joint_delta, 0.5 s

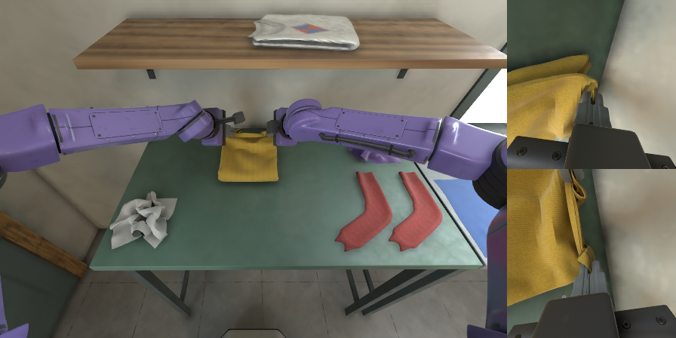R joints 108 31 69 92 -99 -51 -7, 671 -58 84, 68 27 -68, 71 0 71, 4. L joints 118 30 55 93 67 37 -31, 673 75 83, 67 -31 -67, 71 -1 71, 3. Torso joints 599. Base. Head 0 48. Camera 129 0 513, 67 0 -74, 0 -100 0

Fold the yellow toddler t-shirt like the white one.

R438445510369576525387496 L419450523363636497349497 B500500500
